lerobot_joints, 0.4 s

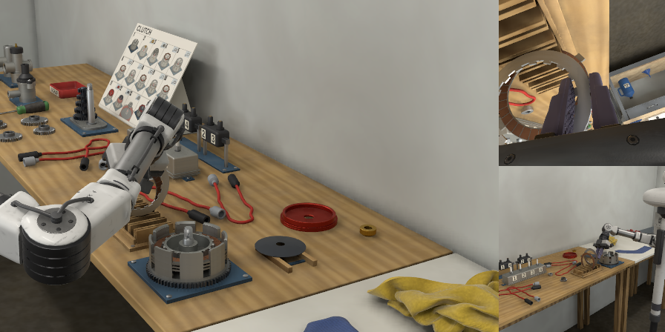R joints 45 74 -79 111 112 -82 -39, 625 201 111, -33 56 -76, -93 -31 18, 17. Torso joints 653. Base. Camera 541 -1226 648, 22 92 -33, 97 -23 1
{"j1.pos": 44.6, "j2.pos": 74.2, "j3.pos": -79.2, "j4.pos": 111.2, "j5.pos": 111.9, "j6.pos": -82.3, "j7.pos": -39.0, "grip.pos": 15, "t1.pos": 652.9, "forward.pos": 0.0, "left.pos": 0.0, "turn_left.pos": 0.0}

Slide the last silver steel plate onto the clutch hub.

{"j1.pos": 51.4, "j2.pos": 77.1, "j3.pos": -74.8, "j4.pos": 116.4, "j5.pos": 102.7, "j6.pos": -83.9, "j7.pos": -61.3, "grip.pos": 7, "t1.pos": 651.7, "forward.pos": 0.1, "left.pos": 0.3, "turn_left.pos": 0.0}
